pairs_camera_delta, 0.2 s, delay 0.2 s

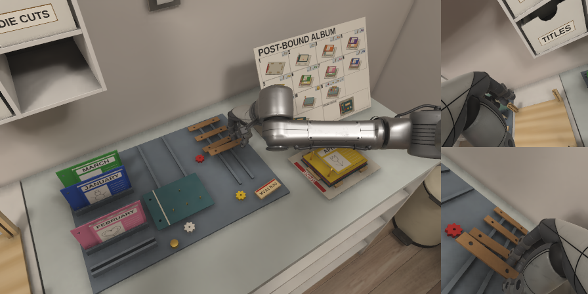R 55 -21 890, 0 67 74, -53 -63 57, 16, tips 16 33 134, 25 66 136, 6 65 136, -11 59 131. L -396 113 312, 0 68 74, 81 44 -40, 104, tips 9 10 133, 25 -112 135, 7 -113 135, -11 -113 131. Base. Camera 1473, 0 -67 -74

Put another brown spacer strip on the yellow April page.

R: position x=+0 y=-5 z=-6 rotation rx=-0.1 ry=+0.1 rz=+0.0 grip=-15 thumb thumb_x=+1 thumb_y=+8 thumb_z=-2 index index_x=+0 index_y=-3 index_z=-1 middle middle_x=+0 middle_y=-4 middle_z=-1 ring ring_x=+0 ring_y=+0 ring_z=+0 | L: position x=+0 y=+0 z=+0 | base forward=+0 left=+0 turn_left=+0.0
